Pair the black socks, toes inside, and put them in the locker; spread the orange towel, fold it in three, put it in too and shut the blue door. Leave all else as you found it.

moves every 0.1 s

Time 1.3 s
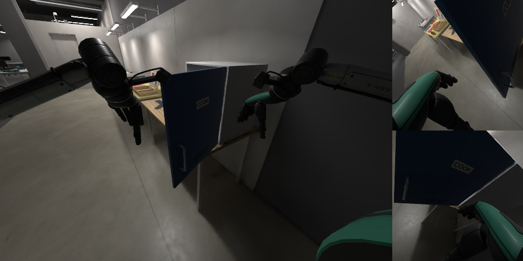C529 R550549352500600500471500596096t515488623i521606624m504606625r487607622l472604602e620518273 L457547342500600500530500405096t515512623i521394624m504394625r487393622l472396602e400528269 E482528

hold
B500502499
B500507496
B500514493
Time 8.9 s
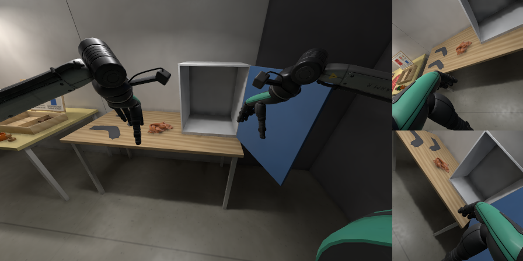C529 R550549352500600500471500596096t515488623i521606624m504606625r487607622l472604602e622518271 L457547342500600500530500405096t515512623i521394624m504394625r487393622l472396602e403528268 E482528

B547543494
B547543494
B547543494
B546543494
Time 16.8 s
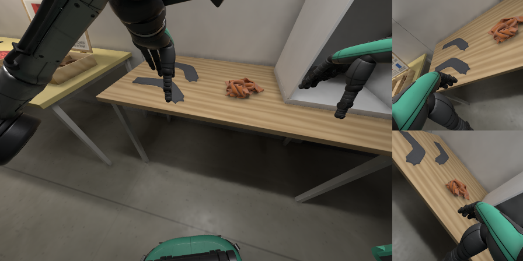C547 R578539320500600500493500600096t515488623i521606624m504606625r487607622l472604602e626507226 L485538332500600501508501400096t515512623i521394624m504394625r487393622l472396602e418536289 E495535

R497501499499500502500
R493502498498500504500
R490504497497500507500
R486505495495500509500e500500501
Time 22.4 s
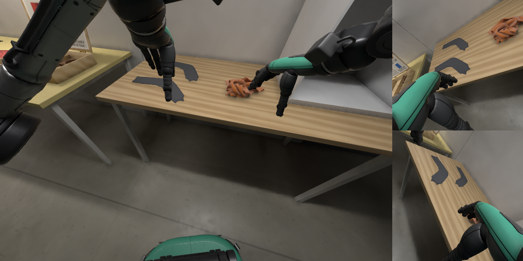C547 R553549332497599510463490592096t515488623i521606624m504606625r487607622l472604602e625534255 L485538332500600500508500400096t515512623i521394624m504394625r487393622l472396602e418536289 E495535

B503504496
R500500500 B506509490
B511515483
B516521476
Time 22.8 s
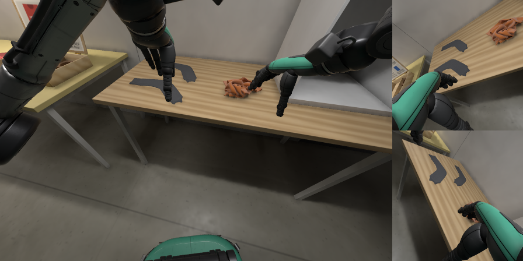C547 R553549333496599510463490592096t515488623i521606624m504606625r487607622l472604602e625534256 L485537332500600501508501400096t515512623i521394624m504394625r487393622l472396602e418536288 E495535

B520527470
B524532464
B528537458
B532541453
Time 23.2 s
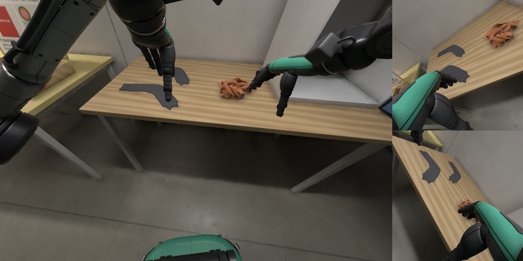C547 R553549332496599510463490592096t515488623i521606624m504606625r487607622l472604602e626534256 L485538332500600501508501400096t515512623i521394624m504394625r487393622l472396602e419536287 E495535

B536545449
B539548444
B541551440
B543554438
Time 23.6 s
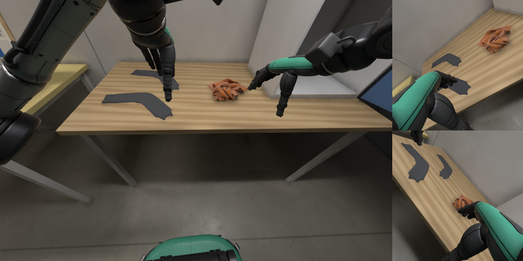C547 R553549332496599510463490592096t515488623i521606624m504606625r487607622l472604602e627534256 L485538332500600500508500400096t515512623i521394624m504394625r487393622l472396602e419536286 E495535

B545556436
B546557434
B547557433
B547558433
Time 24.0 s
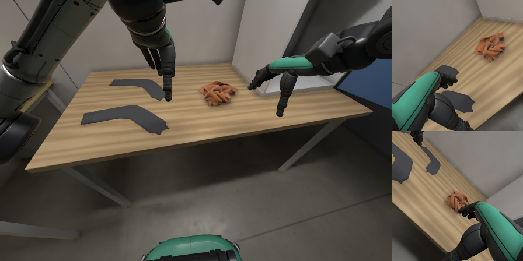C547 R553549332497599510463490592096t515488623i521606624m504606625r487607622l472604602e627534256 L485538332500600501508500400096t515512623i521394624m504394625r487393622l472396602e420536285 E495535

B546557433
B545556435
B544554437
B542553439
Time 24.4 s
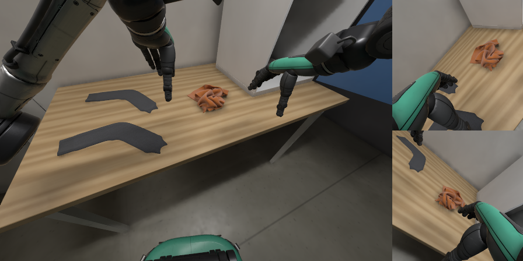C547 R553549332497599510463490592096t515488623i521606624m504606625r487607622l472604602e627534256 L485538332500600500508500400096t515512623i521394624m504394625r487393622l472396602e420536286 E495535

B539550443
B536546447
B533542451
B530538456
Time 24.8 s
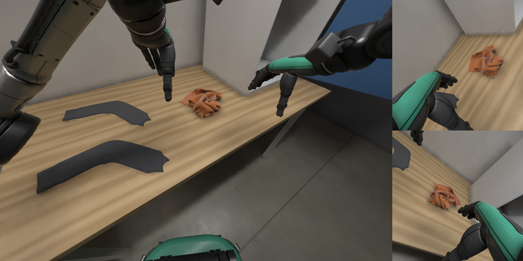C547 R553549332497599510463490592096t515488623i521606624m504606625r487607622l472604602e627534256 L485538332500600500508500400096t515512623i521394624m504394625r487393622l472396602e419536287 E495535

B526534462
B522529468
B518524474
B513517480
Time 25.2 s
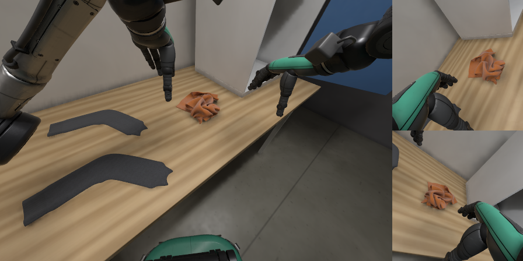C547 R553549332497599510463490592096t515488623i521606624m504606625r487607622l472604602e626534255 L485538332501600500508500400096t515512623i521394624m504394625r487393622l472396602e419536288 E495535

B508511487
B504505494
hold
hold
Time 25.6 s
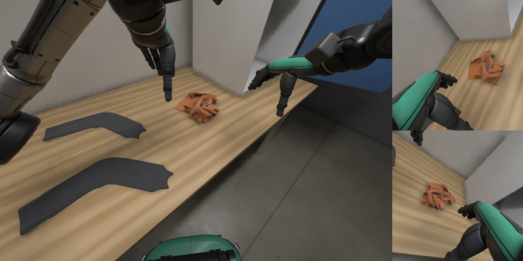C547 R553549332497599510463490592096t515488623i521606624m504606625r487607622l472604602e625534255 L485538332500600500508500400096t515512623i521394624m504394625r487393622l472396602e418536289 E495535

hold
hold
hold
E513501
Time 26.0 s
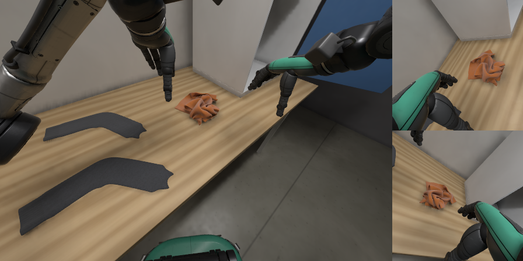C547 R553549332497599510463490592096t515488623i521606624m504606625r487607622l472604602e625534255 L485538332500600500508500400096t515512623i521394624m504394625r487393622l472396602e418536289 E495535

E540503
E575506
E606508
E626510
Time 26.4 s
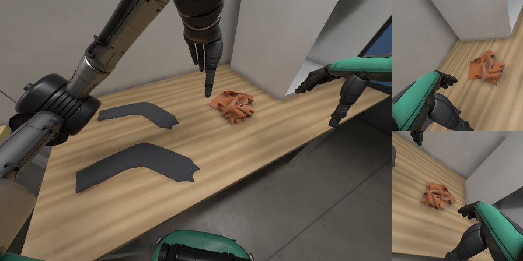C548 R580549313500599510491490599096t515488623i521606624m504606625r487607622l472604602e627534218 L516537332500600500478500402096t515512623i521394624m504394625r487393622l472396602e439536311 E512537

E630510
E616509
E587506
hold
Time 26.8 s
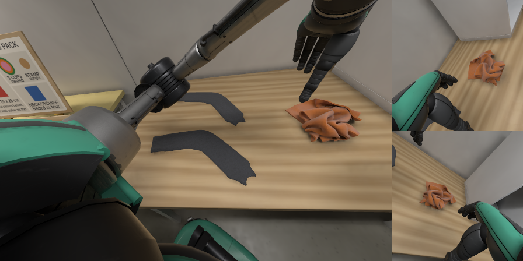C547 R607549273504599509533490594096t515488623i521606624m504606625r487607622l472604602e610534167 L556538317501600500440500420096t515512623i521394624m504394625r487393622l472396602e478536330 E537539

hold
hold
hold
hold
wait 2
